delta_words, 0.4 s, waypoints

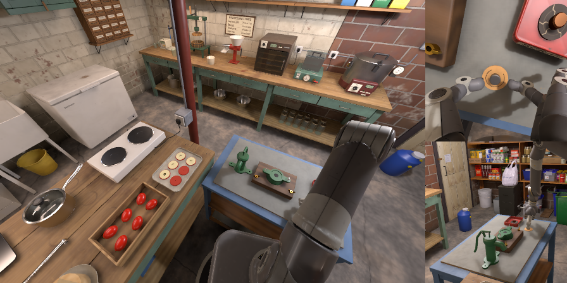R 579 927 329, 4 99 16, 97 0 -24, 44, tips 0 -35 158, 30 122 160, 0 32 160, -30 124 157. Base. Camera 1772, 0 74 68, 100 0 0

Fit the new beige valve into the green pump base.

R left 1 down 5 near 1 tipaway 0 close 2t500503500i500504496m500498500r500499501 B500500500
